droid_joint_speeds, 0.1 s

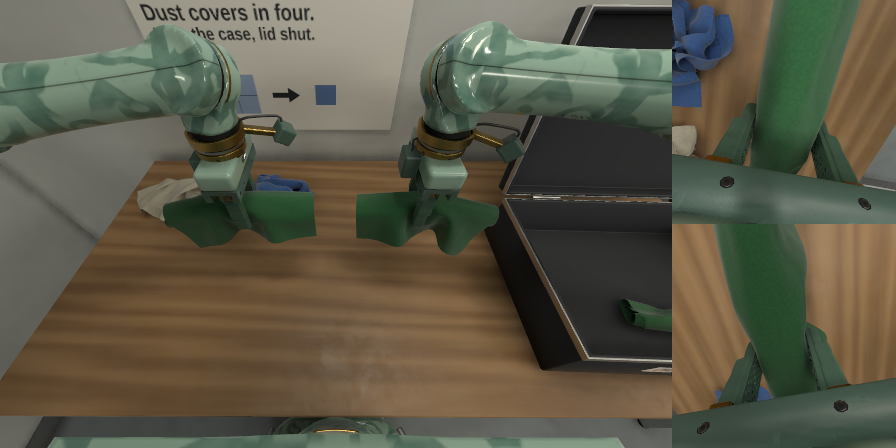R joints 109 37 -94 111 131 -107 18, 453 -136 196, 0 1 -100, -100 0 0, 40. L joints 105 39 -90 112 132 -112 20, 450 151 194, -1 0 -100, -100 -1 1, 49. Torso joints 288. Base. Head 0 52. Camera 163 -1 517, 62 0 -78, 0 -100 0

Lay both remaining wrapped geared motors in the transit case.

[0.00, 0.01, 0.00, 0.00, 0.00, 0.00, 0.00, 0.69, 0.00, -0.01, 0.00, 0.00, 0.00, 0.00, 0.01, 0.61, 0.000, -0.001, -0.022, 0.00, 0.00, 0.00]
